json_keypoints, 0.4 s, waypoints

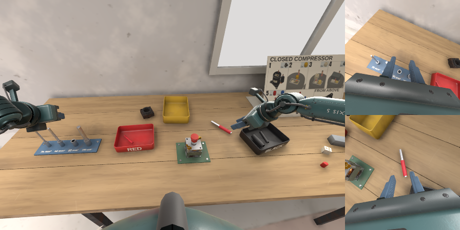R 550 -275 77, 38 40 -83, 71 -71 -1, 38. L 495 421 168, 69 20 -70, 28 -96 0, 37. Base. Head 0 42. Camera 113 0 524, 74 0 -67, 0 -100 0
{"right": {"points": [503.9, -323.0, 177.0, 529.4, -254.6, 77.3, 570.6, -295.9, 76.6]}, "left": {"points": [411.9, 397.1, 251.8, 502.4, 394.0, 168.1, 486.8, 448.4, 168.3]}, "base": [0.0, 0.0, 0.000], "head": [-0.001, 0.735]}

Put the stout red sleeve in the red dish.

{"right": {"points": [503.2, -323.0, 176.0, 529.0, -254.7, 76.4, 570.1, -296.1, 75.7]}, "left": {"points": [403.0, 235.5, 286.7, 493.5, 232.3, 203.0, 477.9, 286.7, 203.2]}, "base": [0.0, 0.2, 0.000]}
